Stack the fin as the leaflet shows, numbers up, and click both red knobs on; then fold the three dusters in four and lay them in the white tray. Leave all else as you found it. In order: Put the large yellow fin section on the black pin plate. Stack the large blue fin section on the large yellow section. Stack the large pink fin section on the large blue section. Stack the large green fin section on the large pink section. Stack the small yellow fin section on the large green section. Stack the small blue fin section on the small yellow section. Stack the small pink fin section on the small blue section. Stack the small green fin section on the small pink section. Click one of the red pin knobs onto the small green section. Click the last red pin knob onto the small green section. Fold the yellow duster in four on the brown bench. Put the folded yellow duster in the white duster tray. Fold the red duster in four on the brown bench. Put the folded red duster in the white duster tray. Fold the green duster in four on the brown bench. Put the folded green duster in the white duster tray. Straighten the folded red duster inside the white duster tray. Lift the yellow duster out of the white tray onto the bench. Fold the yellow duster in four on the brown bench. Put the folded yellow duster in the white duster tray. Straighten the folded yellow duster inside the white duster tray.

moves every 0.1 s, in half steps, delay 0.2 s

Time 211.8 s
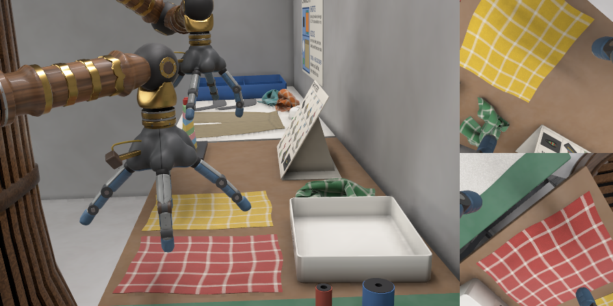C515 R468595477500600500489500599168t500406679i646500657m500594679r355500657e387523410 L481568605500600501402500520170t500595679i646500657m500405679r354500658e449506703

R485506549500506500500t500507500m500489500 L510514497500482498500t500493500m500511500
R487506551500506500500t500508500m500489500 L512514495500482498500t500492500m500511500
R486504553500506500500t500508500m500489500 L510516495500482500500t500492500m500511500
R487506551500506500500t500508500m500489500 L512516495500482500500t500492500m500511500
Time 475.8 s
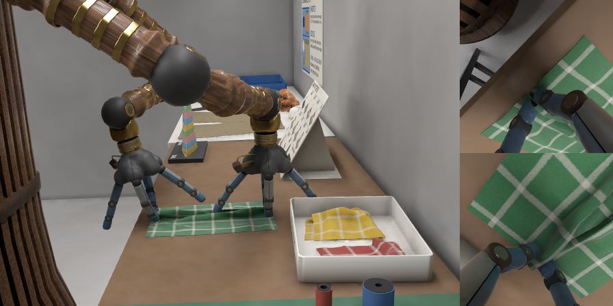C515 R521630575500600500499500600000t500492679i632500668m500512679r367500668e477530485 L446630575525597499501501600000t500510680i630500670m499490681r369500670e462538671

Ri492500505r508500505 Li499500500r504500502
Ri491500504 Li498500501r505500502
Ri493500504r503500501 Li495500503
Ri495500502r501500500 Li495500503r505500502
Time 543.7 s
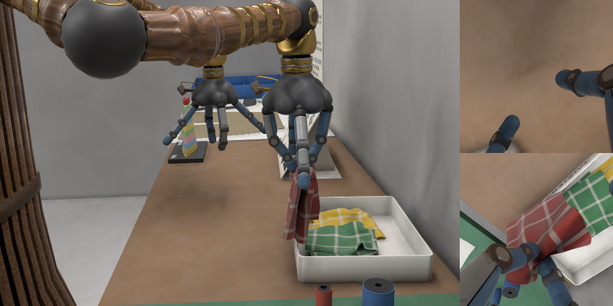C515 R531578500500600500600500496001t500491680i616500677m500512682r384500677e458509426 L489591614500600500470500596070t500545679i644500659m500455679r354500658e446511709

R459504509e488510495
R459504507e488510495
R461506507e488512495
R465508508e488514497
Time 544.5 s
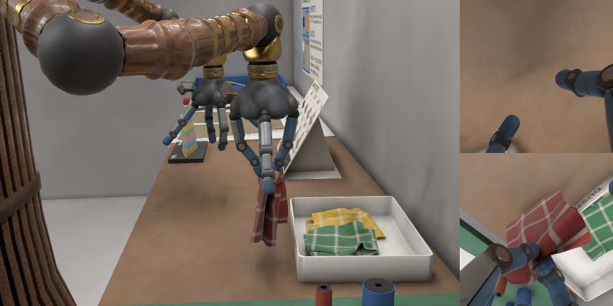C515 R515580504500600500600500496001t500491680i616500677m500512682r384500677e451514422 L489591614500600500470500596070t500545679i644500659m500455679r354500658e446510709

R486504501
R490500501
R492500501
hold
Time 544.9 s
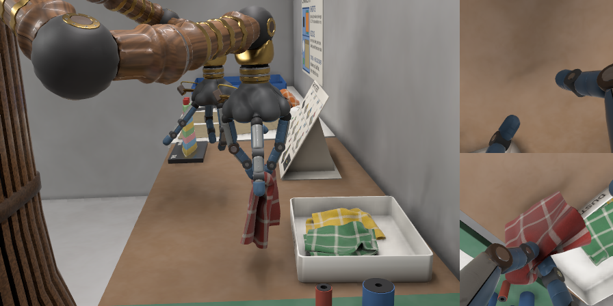C515 R512582505500600500600500496001t500491680i616500677m500512682r384500677e449515422 L489591614500600500470500596070t500545679i644500659m500455679r354500658e446511709

hold
hold
hold
hold
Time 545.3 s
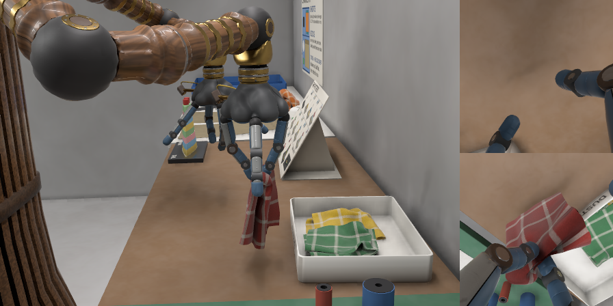C515 R511582505500600500600500496001t500491680i616500677m500512682r384500677e449516422 L489591614500600500470500596070t500545679i644500659m500455679r354500658e446511709

hold
hold
hold
hold
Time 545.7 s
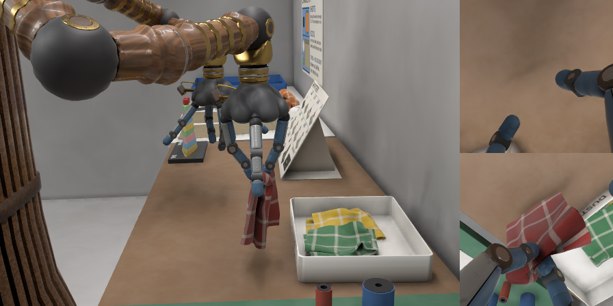C515 R511582505500600500600500496001t500491680i616500677m500512682r384500677e449516422 L489591614500600500470500596070t500545679i644500659m500455679r354500658e446511709

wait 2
R498500500
R498502500
R500506500
R500510498
R500514498
R502518496
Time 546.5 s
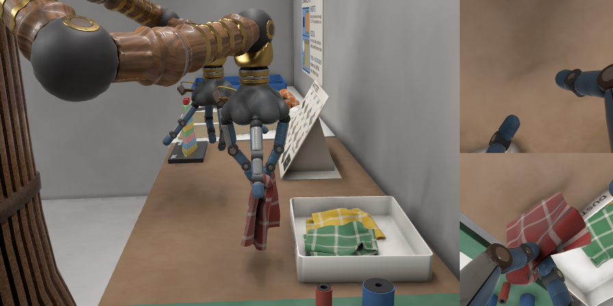C515 R512583505500600500600500496001t500491680i616500677m500512682r384500677e449516422 L489591614500600500470500596070t500545679i644500659m500455679r354500658e446511709

R504522496
R504524496500502498500
R506524498
R510524497
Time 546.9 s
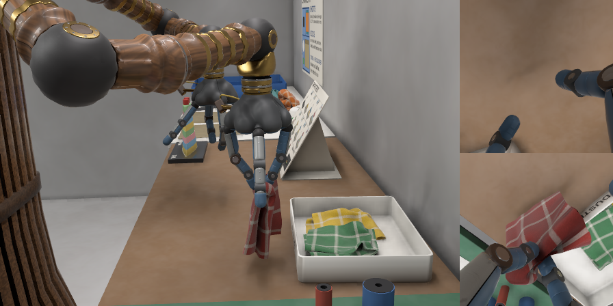C515 R513588504500600500600500496001t500491680i616500677m500512682r384500677e448518423 L489591614500600500470500596070t500545679i644500659m500455679r354500658e446511709

R514522497
R516520499502500500500e509500509
R518518497
R518516495
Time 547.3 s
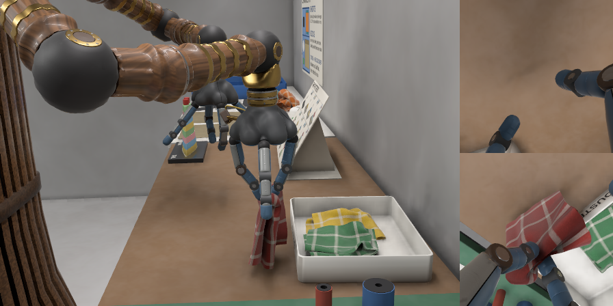C515 R516593504500600500600500495001t500491680i616500677m500512682r384500677e448520424 L489591614500600500470500596070t500545679i644500659m500455679r354500658e446511709

R520514499
R524512500
R526512498 L498498500
R528510498
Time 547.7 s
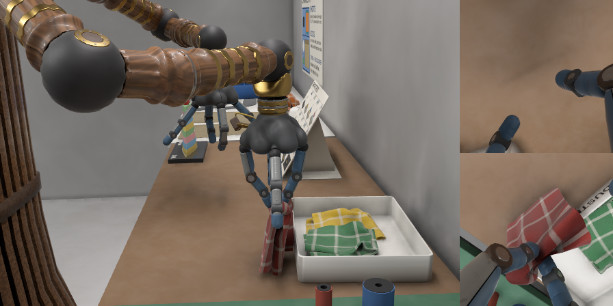C515 R521597504500600501600500495001t500491680i616500677m500512682r384500677e450520426 L489591614500600500470500596070t500545679i644500659m500455679r354500658e446511709

R528510498
R528510498
R526510498
R526510500
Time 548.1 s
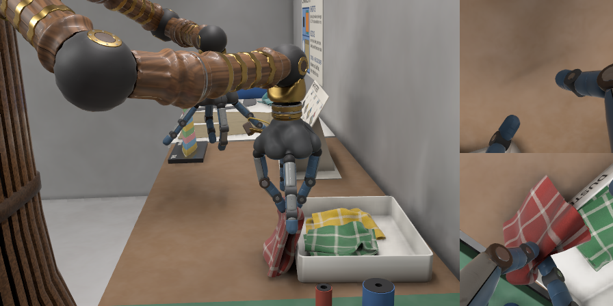C515 R528600503500600500600500495001t500491680i616500677m500512682r384500677e453521429 L489591614500600500470500596070t500545679i644500659m500455679r354500658e446510709

R528510498e519494515
R528508498e521492515
R528508498
R528508498502500498500
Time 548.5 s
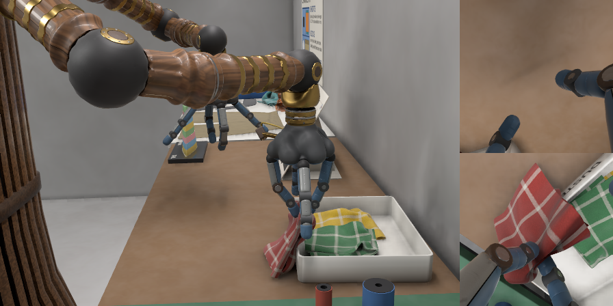C515 R534603503500600501600500495001t500491680i616500677m500512682r384500677e457520432 L489591614500600500470500596070t500545679i644500659m500455679r354500658e446510709

R528508498
R526508498
R528508498502500498500
R528508498
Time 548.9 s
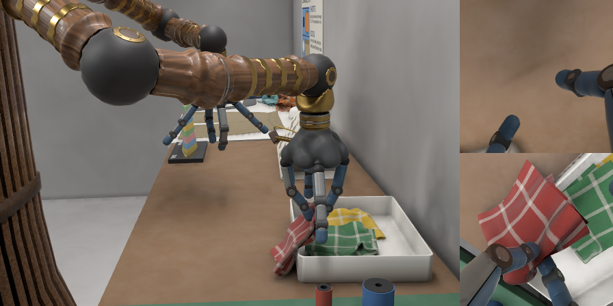C515 R541605502500600501600500495001t500491680i616500677m500512682r384500677e460520436 L489591614500600500470500596070t500545679i644500659m500455679r354500658e446511709

R526510498
R526510500502500498500
R528510498e519494521
R526510496502500498500
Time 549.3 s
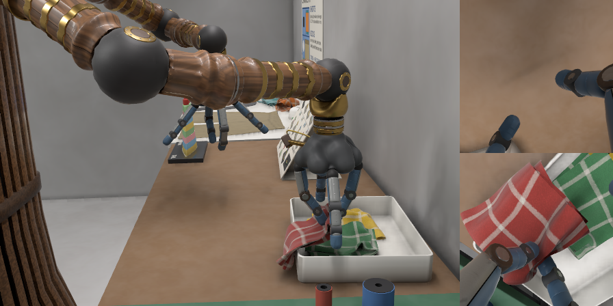C515 R548608502500600503600500495001t500491680i616500677m500512682r384500677e463520440 L489591614500600500470500596070t500545679i644500659m500455679r354500658e446511709

R526512498504500498500
R524514498
R524514498502500498500
R524514498504500496500
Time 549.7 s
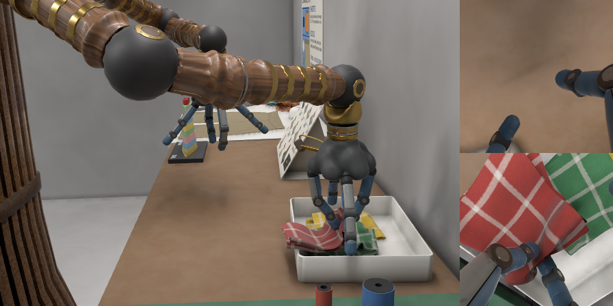C515 R554611502500600505600500495001t500491680i616500677m500512682r384500677e466520444 L489591614500600500470500596070t500545679i644500659m500455679r354500658e446510709

R524516498
R522518497504500498500
R522518499
R522516499502502498500
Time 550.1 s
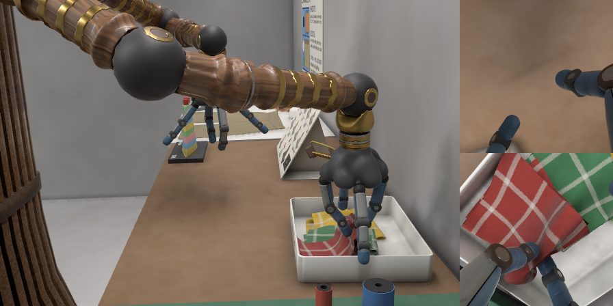C515 R560614502501600508600499496001t500491680i616500677m500512682r384500677e469521448 L489591614500600500470500596070t500545679i644500659m500455679r354500658e446510709

R522516497502502496500
R522518497
R522518497502500498500
R520516497
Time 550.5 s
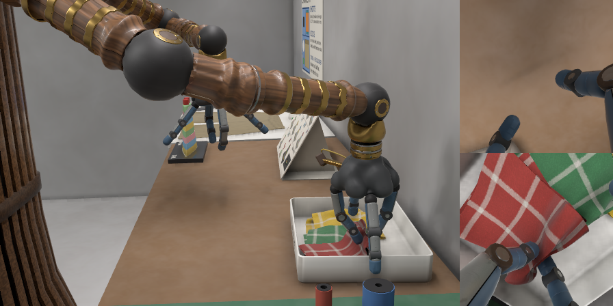C515 R566619501502600510600499495001t500491680i616500677m500512682r384500677e471522453 L489591614500600500470500596070t500545679i644500659m500455679r354500658e446510709

R516514497
R514510499
R510508499
R506506500
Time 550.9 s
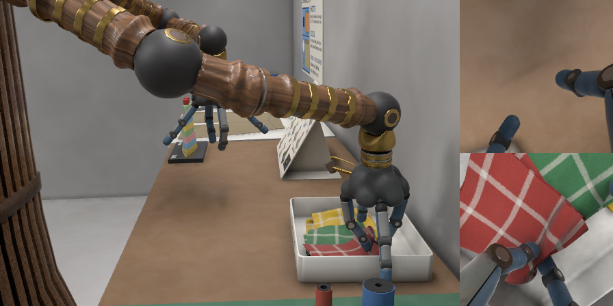C515 R571623501502599511600499495001t500491680i616500677m500512682r384500677e474522460 L489591614500600500470500596070t500545679i644500659m500455679r354500658e446510709

R504504498
hold
hold
hold
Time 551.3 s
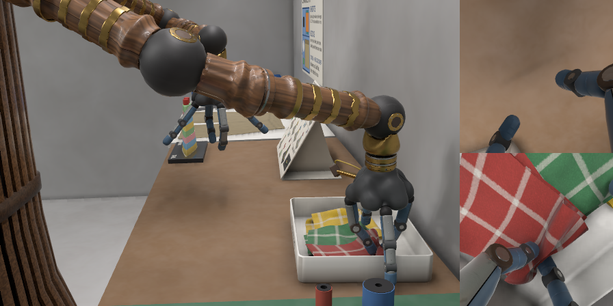C515 R573625501502599511600499495001t500491680i616500677m500512682r384500677e476522463 L489591614500600500470500596070t500545679i644500659m500455679r354500658e446510709

R500498498t500523484i503500499m500463473r497500499
Rt500505493i513500493m500484486r486500493
R502496500t500486499i521500488m500512498r481500489
Rt500480500i522500486m500519498r479500487
R500494498t500479501i518500487m500522500r482500487
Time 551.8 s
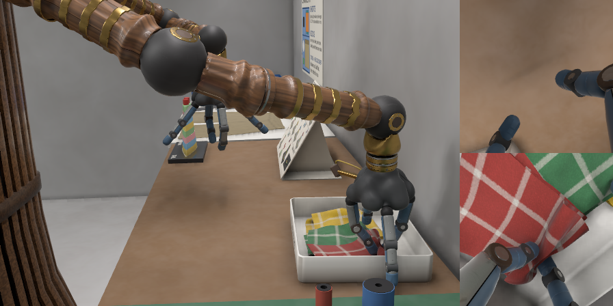C515 R573625501502599511600498495001t500491679i620500675m500512682r380500675e476522464 L489591614500600500470500596070t500545679i644500659m500455679r354500658e446510709

R500496498t500489500i511500491m500513500r488500490
R500496498t500497500i506500495m500504500
R500496498t500501500
R502496498
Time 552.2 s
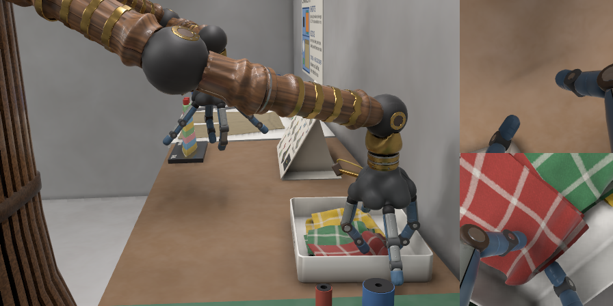C515 R574624501502599511600498495041t500469679i643500659m500530679r357500660e477521465 L489591614500600500470500596070t500545679i644500659m500455679r354500658e446510709

R502496500
R500496500
R500496500
R500496498
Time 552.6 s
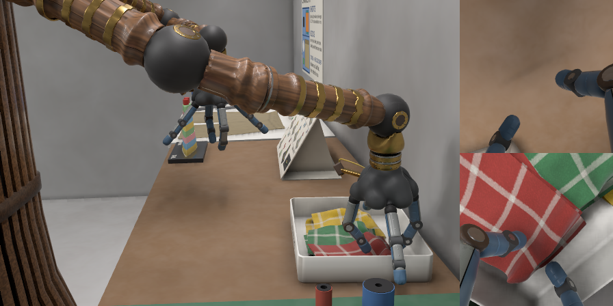C515 R575624501502599511600498495040t500470679i646500657m500530679r355500657e477521466 L489591614500600500470500596070t500545679i644500659m500455679r354500658e446510709

R500496498
R498496500e509490511
R496494500
R496490498
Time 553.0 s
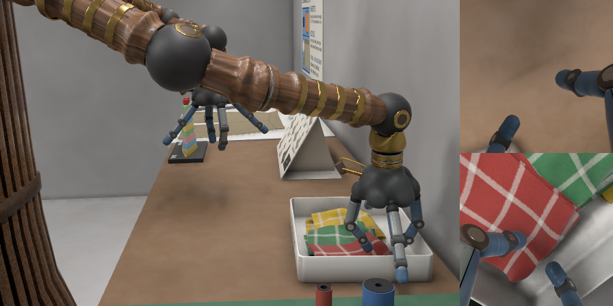C515 R576623501502599511600498495040t500470679i646500657m500530679r354500657e478520466 L489591614500600500470500596070t500545679i644500659m500455679r354500658e446510709

R496486498
R498482498
R498478498
R496476498
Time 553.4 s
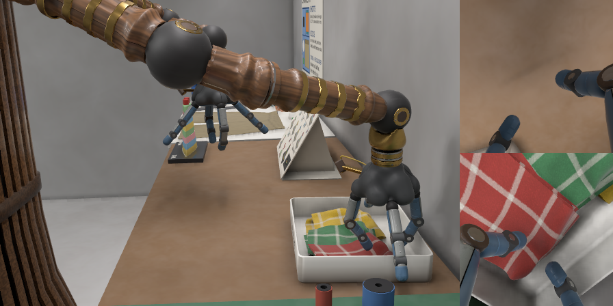C515 R576622501502599511600498495040t500470679i646500657m500530679r354500657e478519465 L489591614500600500470500596070t500545679i644500659m500455679r354500658e446510709

R496474498
R496472500
R494470502498500500500
R490472503496498502500
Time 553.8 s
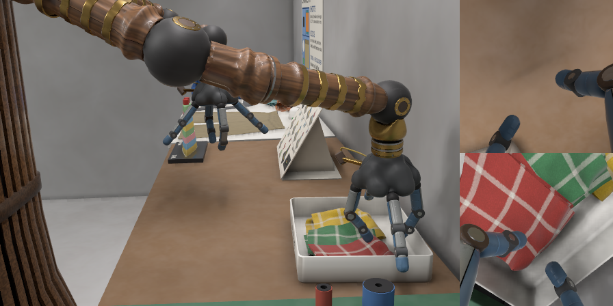C515 R576617501503599510600498495040t500470679i646500657m500530679r354500657e478517462 L489591614500600500470500596070t500545679i644500659m500455679r354500658e446510709

R488472503496498502500
R488472503496500502500
R488472503494500502500
R486474505494500502500
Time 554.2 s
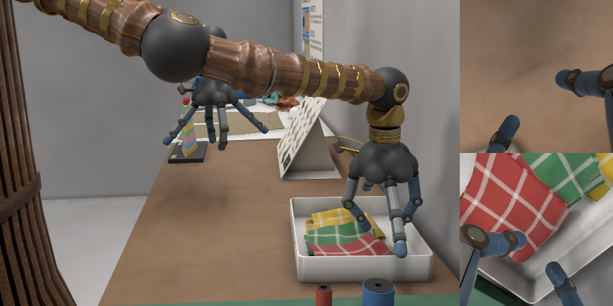C515 R574611502502600508600498496040t500470679i646500657m500530679r354500657e478515459 L489591614500600500470500596070t500545679i644500659m500455679r354500658e446510709

R486476505494500502500e510482503
R488478505494500502500
R490480503496500502500
R490484503498500502500
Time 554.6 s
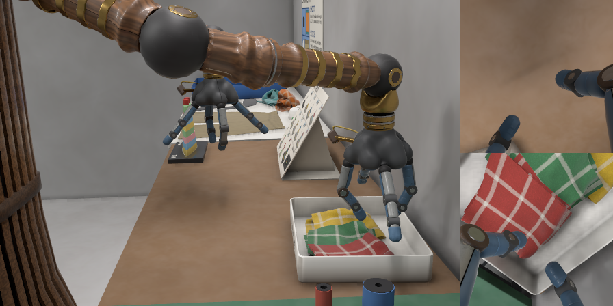C515 R572605503501600503600499496040t500470679i646500657m500530679r354500657e478513456 L489591614500600500470500596070t500545679i644500659m500455679r354500658e446510709

R492488501498500502500
R494492500
R496494500
R496496500
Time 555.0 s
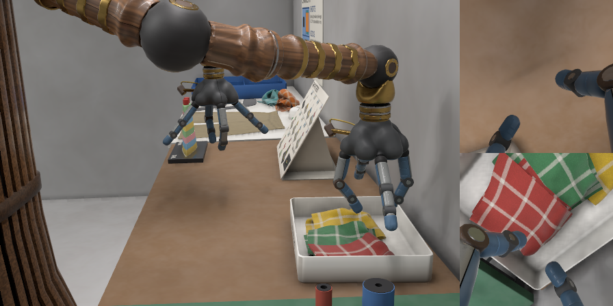C515 R570602503500600500600500495040t500470679i646500657m500530679r354500657e478511456 L489591614500600500470500596070t500545679i644500659m500455679r354500658e446510709

hold
hold
hold
R498500502500498500500t500495500m500505500
R500500506
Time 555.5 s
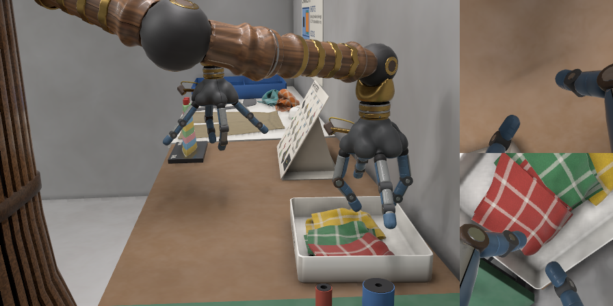C515 R570601503500600500600500495040t500470679i646500657m500530679r354500657e478511456 L489591614500600500470500596070t500545679i644500659m500455679r354500658e446510709

R499498512498496498500
R499498518498496498500
R500500526500494498500
R502502532500492498500
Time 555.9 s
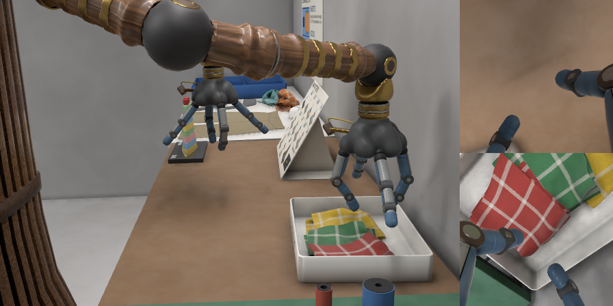C515 R570602506501600500600499498050t500465679i646500657m500534679r354500657e479511457 L489591614500600500470500596070t500545679i644500659m500455679r354500658e446510709

R501502538500490498500
R503502542500488498500
R503502546500488498500e518494537
R503502548500488496500
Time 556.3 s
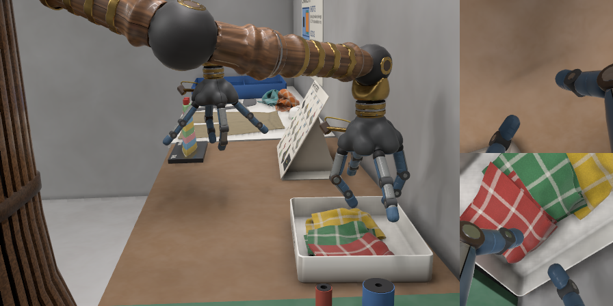C515 R571602514502600500600498505050t500465679i646500657m500535679r354500657e481511461 L489591614500600500470500596070t500545679i644500659m500455679r354500658e446510709

R503502548498486496500
R503504546498486496500
R503506546500488496500
R503508544500490498500
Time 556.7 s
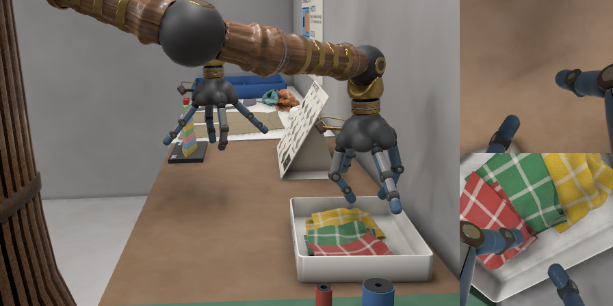C515 R573603525504600499599496515050t500465679i646500657m500535679r354500657e484510468 L489591614500600500470500596070t500545679i644500659m500455679r354500658e446511709

R503514542500490498500
R503518542500490498500e511498551
R503520540500492498500
R504522536500494496500
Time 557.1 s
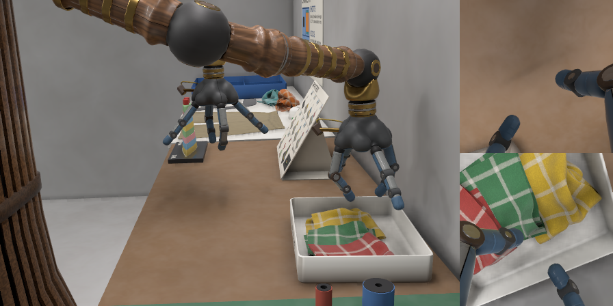C515 R574606535505600499597495523050t500465679i646500657m500535679r354500657e486511477 L489591614500600500470500596070t500545679i644500659m500455679r354500658e446511709

R500522530500494496500
R500518526500494498500
R501514520
R499510516500498498500
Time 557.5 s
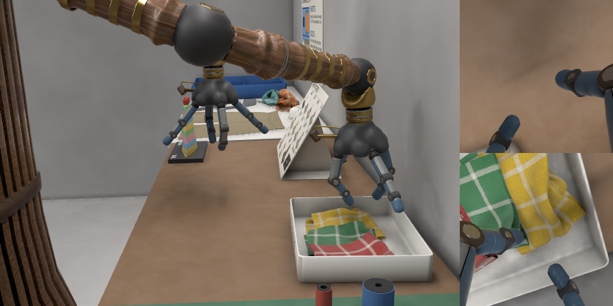C515 R576612543507600499596494528050t500465679i646500657m500535679r354500657e487512486 L489591614500600500470500596070t500545679i644500659m500455679r354500658e446510709

R499504510500498498500
R500502504
hold
R496498500
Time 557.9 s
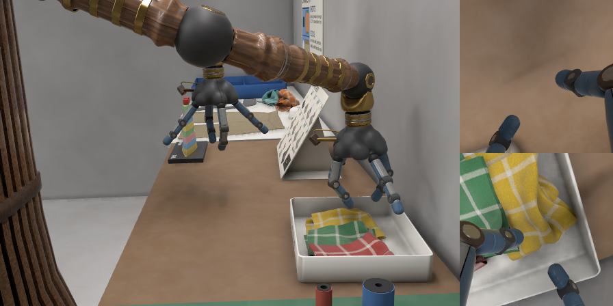C515 R576614547507600499595494530050t500465679i646500657m500535679r354500657e487513491 L489591614500600500470500596070t500545679i644500659m500455679r354500658e446510709

hold
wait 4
R496498496
hold
hold
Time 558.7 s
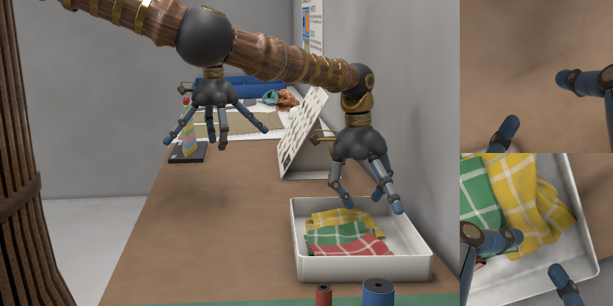C515 R576614547507600499595493530050t500465679i646500657m500535679r354500657e487513492 L489591614500600500470500596070t500545679i644500659m500455679r354500658e446511709

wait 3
R498502498
R498506498
R496508500
R496508500
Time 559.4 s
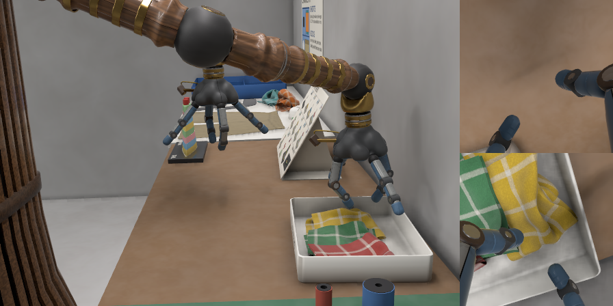C515 R576615546507600499595493530050t500465679i646500657m500535679r354500657e487513492 L489591614500600500470500596070t500545679i644500659m500455679r354500658e446510709

R498508498
R498508496
R496508498
R496508498
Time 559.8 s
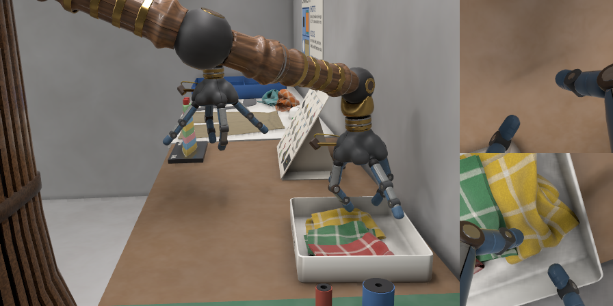C515 R576617547507600499595494530050t500465679i646500657m500535679r354500657e487514494 L489591614500600500470500596070t500545679i644500659m500455679r354500658e446510709

R498508498
R498508498
R498508500
R498508498
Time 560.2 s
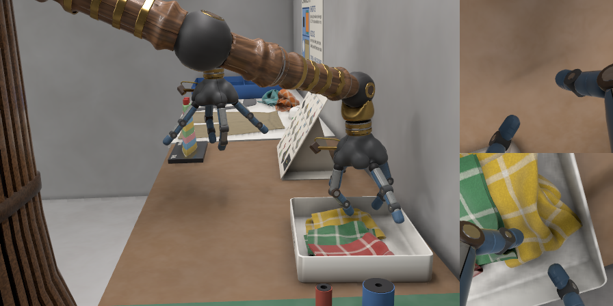C515 R577619546507600499595494530050t500465679i646500657m500535679r354500657e486515495 L489591614500600500470500596070t500545679i644500659m500455679r354500658e446510709

R496508498
R496508498
R498508498
R498508498
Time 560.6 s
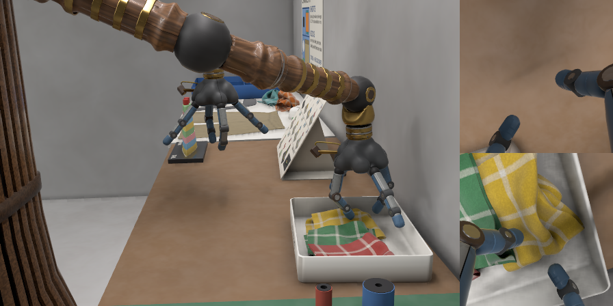C515 R577622547507600499595494530050t500465679i646500657m500535679r354500657e486516497 L489591614500600500470500596070t500545679i644500659m500455679r354500658e446510709

R496508498
R496508498
R496510498
R494510498
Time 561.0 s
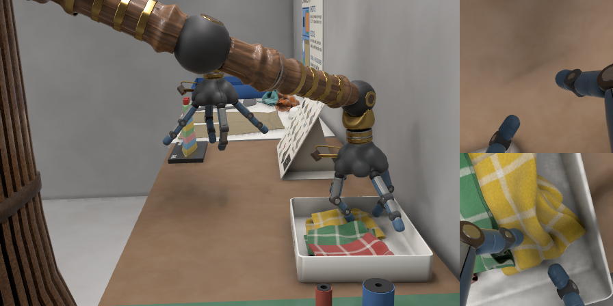C515 R577624547507600499595494530050t500465679i646500657m500535679r354500657e486517499 L489591614500600500470500596070t500545679i644500659m500455679r354500658e446511709

R494508498
R496506498
R496506498
R496504500
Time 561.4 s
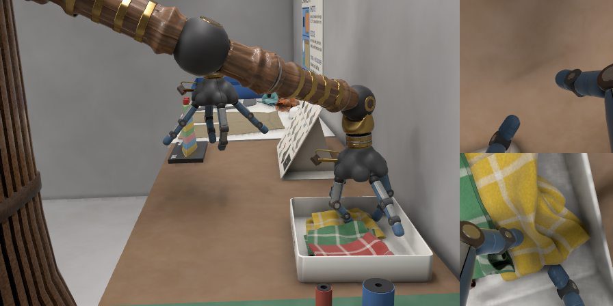C515 R577627546507600499595494530050t500465679i646500657m500535679r354500657e485518501 L489591614500600500470500596070t500545679i644500659m500455679r354500658e446510709

R496502498
R498502498502498498500
hold
Rt500499501
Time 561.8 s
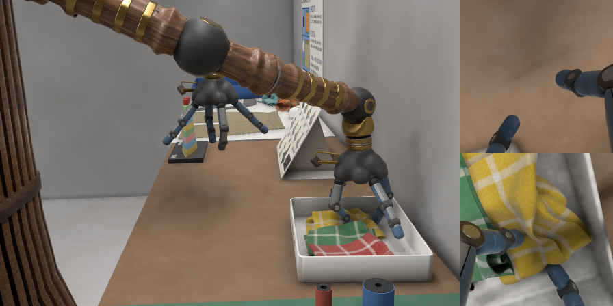C515 R577628546507600499595494530049t500466678i646500657m500535679r354500657e485518503 L489591614500600500470500596070t500545679i644500659m500455679r354500658e446510709

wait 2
Rm500499500
Rt500504500m500495500
hold
Rt500504500m500495500
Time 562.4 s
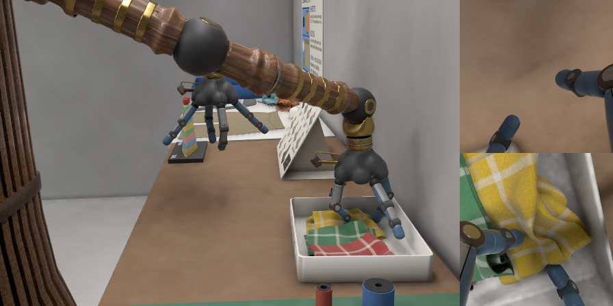C515 R577628547507600500595494531049t500466679i646500657m500534679r354500657e485518503 L489591614500600500470500596070t500545679i644500659m500455679r354500658e446511709

R496500498t500504501m500495500
Rm500495500
Rt500504501m500495500
Rt500504500m500494500
